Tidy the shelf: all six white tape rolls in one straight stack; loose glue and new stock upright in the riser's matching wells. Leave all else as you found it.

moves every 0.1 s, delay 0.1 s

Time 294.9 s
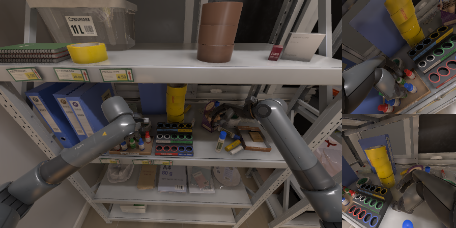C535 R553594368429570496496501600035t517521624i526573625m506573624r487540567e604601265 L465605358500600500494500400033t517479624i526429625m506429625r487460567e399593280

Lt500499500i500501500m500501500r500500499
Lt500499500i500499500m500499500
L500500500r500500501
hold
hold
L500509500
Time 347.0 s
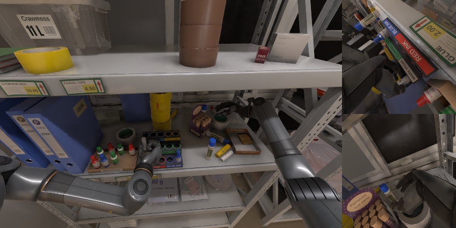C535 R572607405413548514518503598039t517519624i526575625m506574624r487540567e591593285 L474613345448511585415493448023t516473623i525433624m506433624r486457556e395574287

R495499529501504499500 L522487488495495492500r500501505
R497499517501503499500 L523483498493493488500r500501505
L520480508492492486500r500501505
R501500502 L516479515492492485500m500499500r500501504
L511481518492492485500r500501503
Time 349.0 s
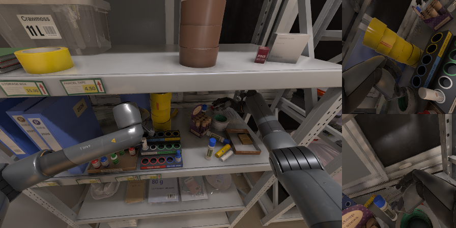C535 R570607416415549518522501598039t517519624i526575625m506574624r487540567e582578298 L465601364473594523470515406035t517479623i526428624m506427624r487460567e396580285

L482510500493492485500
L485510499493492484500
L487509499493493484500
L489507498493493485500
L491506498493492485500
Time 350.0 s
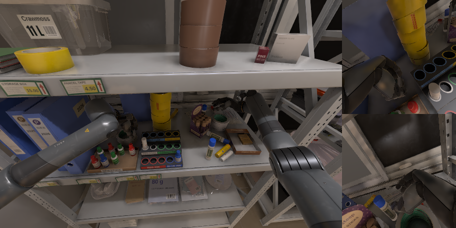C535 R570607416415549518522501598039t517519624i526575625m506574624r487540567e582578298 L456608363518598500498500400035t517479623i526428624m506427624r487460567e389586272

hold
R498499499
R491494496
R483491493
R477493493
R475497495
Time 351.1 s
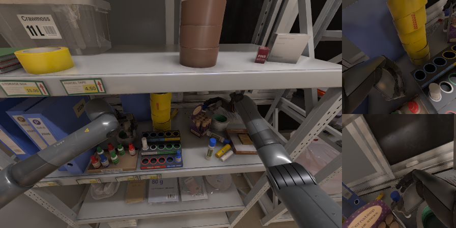C535 R556606414415549518522501598039t517519624i526575625m506574624r487540567e582589292 L456608363518598500498500400035t517479623i526428624m506427624r487460567e389585272

R499501500
Rt500505500i500497500m500497500
Rt500507500i500495500m500495500
Rm500495500
Rt500506500i500495500m500495500
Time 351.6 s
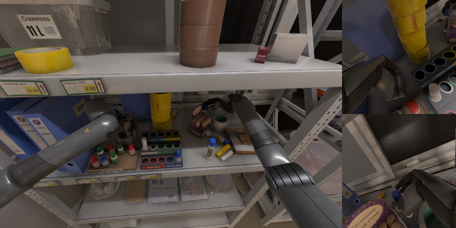C535 R555606415415549518522501598033t517523624i526572625m506572624r487540567e581590293 L455608363518598500498500400035t517479623i526428624m506427624r487460567e389585272

Rt500505500i500495500m500495500
Rt500505500i500495500m500495500
Rt500500499i500497500m500499500
Rt500507498i500498499m500498499r500500499
Rt501513496i500496498m500496498r500500497
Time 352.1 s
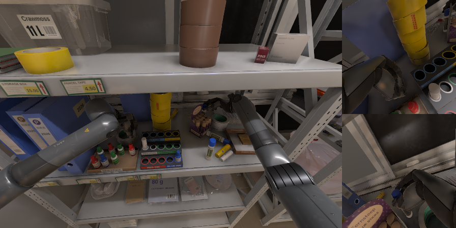C535 R555606415415549518522501598023t517527624i525567625m506567625r487540567e581590293 L455608363518598500498500400035t517479623i526428624m506427624r487460567e389585272

Rt502518495i500494498m500493497
R500499500i499493498r500500497
R500494500t502515496r500500497
R500489500r500500497
R500485500r500500497
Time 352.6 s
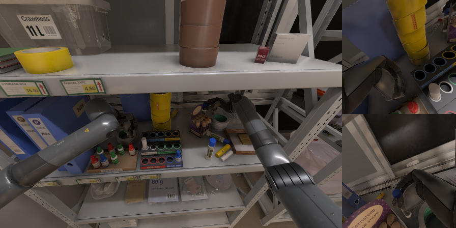C535 R555606415415549518522501598021t517530623i525567624m506567624r487540563e581590293 L455608363518598500498500400035t517479623i526428624m506427624r487460567e388585272

R500484499
R500489499r500501497
hold
hold
Rr500501499
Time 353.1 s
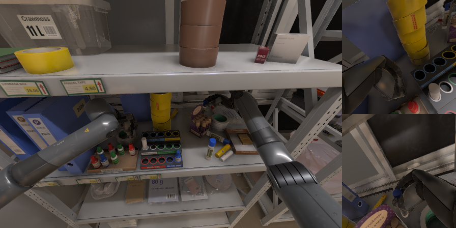C535 R555600415415549518522501598020t517530623i525567624m506566624r487541558e582589293 L455608363518598500498500400035t517479623i526428624m506427624r487460567e389585272

hold
R499499500
Rr500501499
hold
R500500500
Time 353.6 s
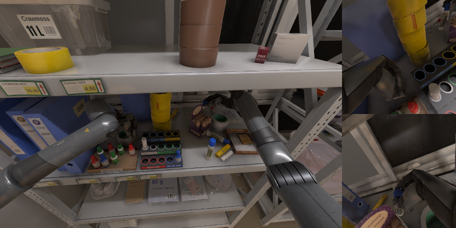C535 R555600415415549518522501598020t517530623i525567624m506566624r487542557e582588293 L455608363518598500498500400035t517479623i526428624m506427624r487460567e389585272

hold
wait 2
R500485502502500500500
R499470504503499500500
R493460503506496502500
R486459499509494504500
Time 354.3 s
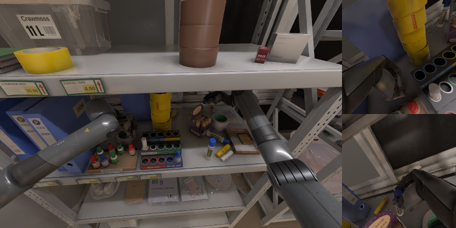C535 R555594416414548519521499598020t517530623i525567624m506566624r486543556e582586294 L455608363518598500498500400035t517479623i526428624m506427624r487460567e388585272

R475469486507494504500
R467482472504495505500
R464494464501496505500e508532478
R464497462499496504500e507528478
R464500461498496503500
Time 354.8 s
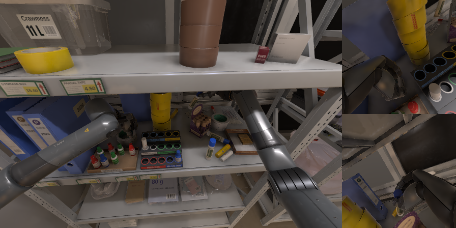C535 R541580406410540515512491599020t517530623i525567624m506566624r486543556e583593289 L455608363518598500498500400035t517479623i526428624m506427624r487460567e389585272

R463502462498496502500
R462503463498496500500
R462502464498497499500
R461501465498497498500
R459501466498496496500
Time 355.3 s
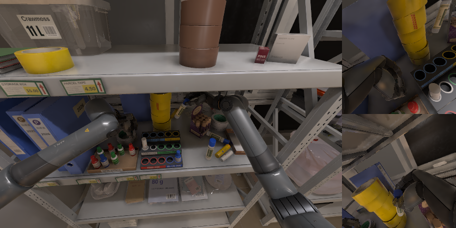C535 R521581386409540509507494600020t517530623i525567624m506566624r486543556e583606279 L455608363518598500498500400035t517479623i526428624m506427624r487460567e389585272

R458500468498496493500
R456500470499497491500
R455499473500497489500
R457499476500496488500
R466501482500496489500
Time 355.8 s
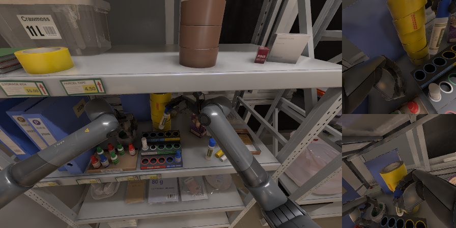C535 R498582369415552502501497600020t517530623i525567624m506566624r486543556e578609279 L455608363518598500498500400035t517479623i526428624m506427624r487460567e389585272

R477504489500498492500
R489503495500499496500
R496501498
hold
R500500499
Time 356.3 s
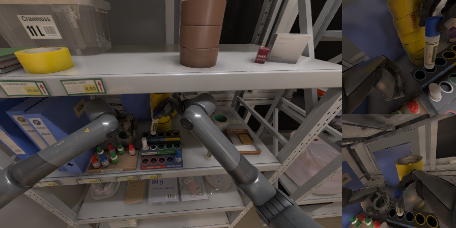C535 R487583364422562499497497600020t517530623i525567624m506566624r486543556e574607282 L456608363518598500498500400035t517479623i526428624m506427624r487460567e389585272

hold
hold
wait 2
R501501500500500499500
R500503499500500498500
R499503499500500498500
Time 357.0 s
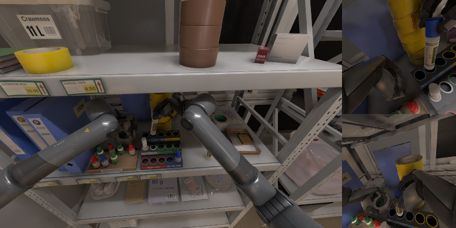C535 R487584363422563499497497600020t517530623i525567624m506566624r486543556e574607282 L455608363518598500498500400035t517479623i526428624m506427624r487460567e389585272

R498503499500500498500
R498503499500500498500
R497504500500500497500
R496503500500500496500
R496502500501500496500
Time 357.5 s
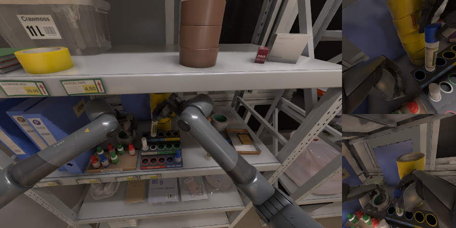C535 R486586363425567499496497600020t517530623i525567624m506566624r486543556e574606283 L455608363518598500498500400035t517479623i526428624m506427624r487460567e389585272

R497502499
R499501499
hold
hold
hold
hold
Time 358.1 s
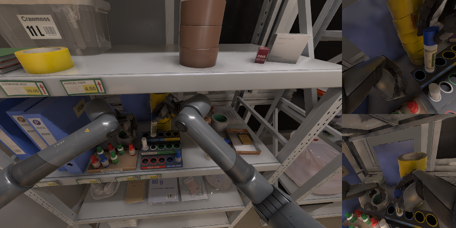C535 R485587363427569500496497600020t517530623i525567624m506566624r486543556e573605284 L455608363518598500498500400035t517479623i526428624m506427624r487460567e388585272

R497502500500500497500
R494503499500500494500
R493503499500500493500
R494503500500500494500
R495503500500500496500
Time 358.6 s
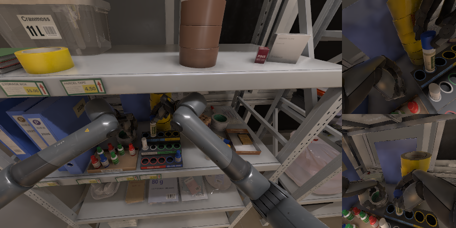C535 R483588363433574500496497600020t517530623i525567624m506566624r486543556e572604286 L455608363518598500498500400035t517479623i526428624m506427624r487460567e389585272

R497502499500500497500
R499501499
hold
hold
Rt501507498i500496499m500496499 L499498493499501495500
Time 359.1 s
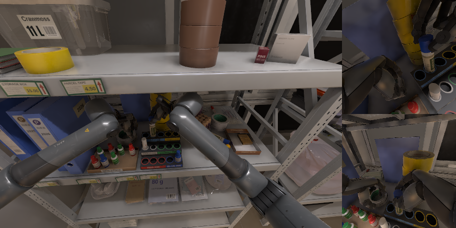C535 R482589363436577499496497600020t517530623i525566624m506566624r486543556e571602287 L455608363518598500498500400035t517479623i526428624m506427624r487460567e389585272

R500500500t500501500i500499500m500499500 L498496484498502489500
Rt500499500i500501500m500501500 L496493471498503485500
Rt500499500i500502500m500502500 L496490459498503484500
Rt500498500i500503500m500503500 L495490453498502484500
R501499499t500498500i500503500m500503500 L494492452497503484500
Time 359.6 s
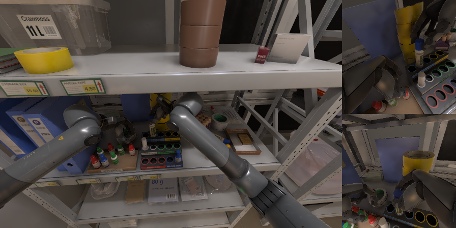C535 R482589363436577499496497600024t517528624i525568624m506568624r486543556e571602287 L455604349539592496494498400035t517479623i526428624m506427624r487460567e383586259

R508497500t500497500i500503500m500503500 L491496454495506485500
R515496499t500497500i500501500m500501500r500499502 L489500456495508485500
R522496492501499499500t500495500i500501500m500502500r500499505 L486504458495509485500
R524498482501497498500i500501500r500498506 L483507459495510486500
R515506469501495498500r500498506 L481509457496509486500
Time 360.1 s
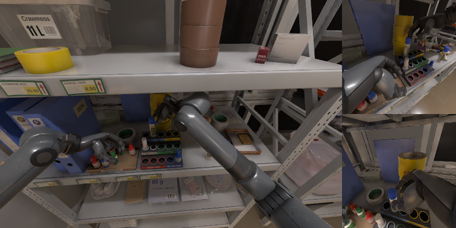C535 R489588360436577500495496600032t517523624i526571624m506571624r487542560e575603285 L449603325562577484481495402035t517479623i526428624m506427624r487460567e381591230

R503514460502494498500r500499505 L480511456497508485500
R493518456502493496500 L479511456498507485500
R485519457501493495500r500500502 L479510460498507485500
R478520461501492494500 L485508472498506486500
R473519467502491492500r500500501 L491505485498505488500
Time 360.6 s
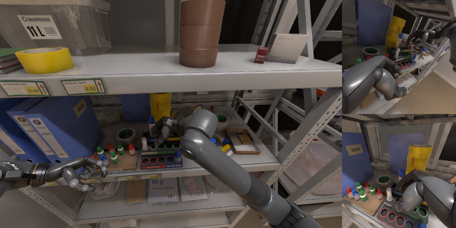C535 R487596339442581495483494598034t517521624i526572624m506572624r487540566e582610276 L439608303577557472467498405035t517479623i526428624m506427624r487460567e392600207

R468513482502491489500 L496503494499503493500
R464507498502491486500
R462503513503491485500
R464500524503492485500
R467500533503494485500
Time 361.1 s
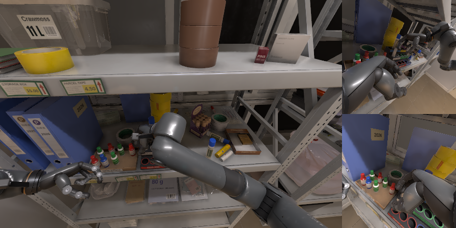C535 R469602336464593491465496594034t517521624i526572624m506572624r487540567e571604285 L438609300581550469464500407035t517479623i526428624m506427624r487460567e396602204

R469502539503494486500e466461529
R472508541504494488500e474455527
R476514542504495490500e479453522
R481519542504496492500e476465513
R484522539505495494500
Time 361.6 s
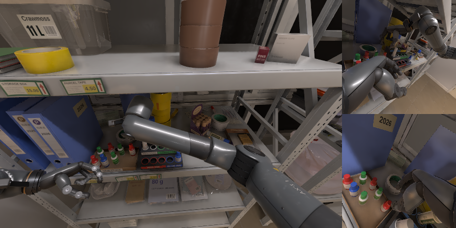C535 R455606356488599493455501589034t517521624i526572624m506572624r487540567e554582301 L438609300581550469464500407035t517479623i526428624m506427624r487460567e396602204

R487523530505494494500
R491519522504494493500
R495511513503496496500
R499504505
R501501501501500500500
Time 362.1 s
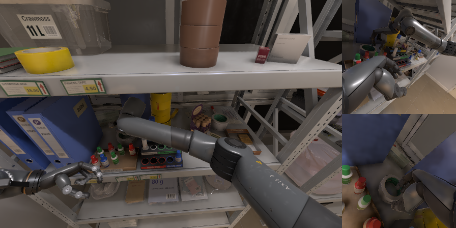C535 R450615369499600498447501585035t517521624i526572624m506572624r487540567e541575302 L438609300581550469464500407035t517479623i526428624m506427624r487460567e396602204

hold
hold
hold
R494507496
R490514493
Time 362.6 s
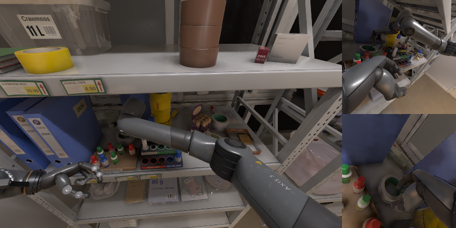C535 R450616369499600499447500585035t517521624i526572624m506572624r487540567e541575302 L438609300581550469464500407035t517479623i526428624m506427624r487460567e396602204

R492520494
R497523498
R500522500
R501518500
R500513499
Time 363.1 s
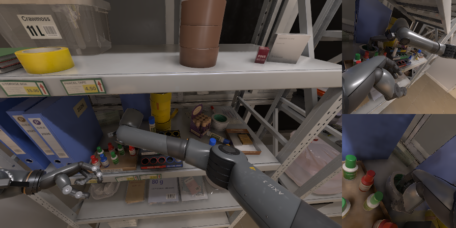C535 R447627367499600499447500585035t517521624i526572624m506572624r487540567e538579299 L438609300581550469464500407035t517479623i526428624m506427624r487460567e396602204

R500509499
R500505500
hold
hold
Rt500503500i500498500m500498500
Rt500505500i500496500m500495500
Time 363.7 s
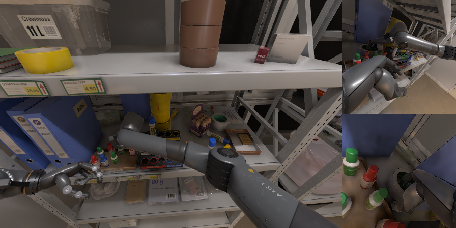C535 R447630367499600499447500585034t517521624i526572624m506572624r487540567e537581299 L438608300581550469464500407035t517479623i526428624m506427624r487460567e396602204

hold
Rt500504500i500496500m500495500
Rt500504500i500496500m500495500
Rt500504500i500496500m500495500
Rt500504500i500496500m500495500
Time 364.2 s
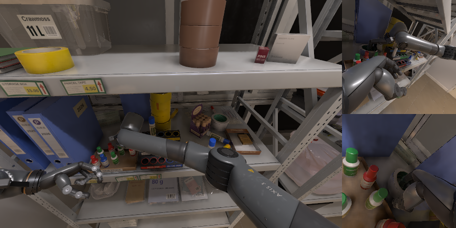C535 R447630367499600499447500585021t517528624i525566624m506565624r487540567e537581299 L438608300581550469464500407035t517479623i526428624m506427624r487460567e396602204

Rt500504500i500496500m500495500
Rt500504500i500496500m500495500
Rt500504500i500496500m500495500
Rt499500500i500499500m500499500
Rt501510497i500496499m500496498r500500499
Rt502520493i499492497m500491495r500500497
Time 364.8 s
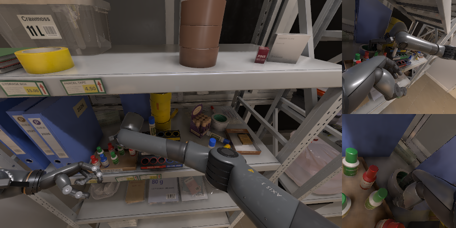C535 R447630367499600499447500585012t517532624i525561625m506559625r487540567e537581299 L438608300581550469464500407035t517479623i526428624m506427624r487460567e396602204

Rt503527489i499488495m500488493
R500499500m500488494r500500497
R500495500i499488495m500487494r500500497
R500490500t503525490i499488496r500500497
R500485500r500500497
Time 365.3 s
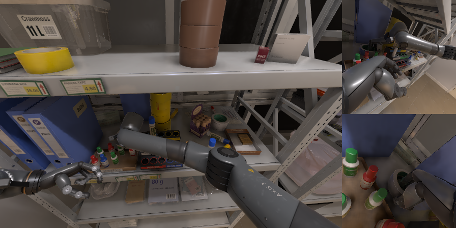C535 R447629367499600499447500585008t517535623i525560624m506558624r487540563e537581299 L438608300581550469464500407035t517479623i526428624m506427624r487460567e396602204

R500484500
R500489499i499487495r500501497
hold
R500499500
Rr500501498
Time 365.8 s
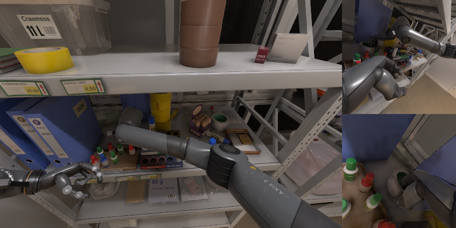C535 R447624367499600499447500585008t517535623i525560624m506559624r487541558e538579300 L438608300581550469464500407035t517479623i526428624m506427624r487460567e396602204

R500498500e502495502
R500488497e503494503
R500477494e505492504
R499469484500502500500
R499465473501503501500
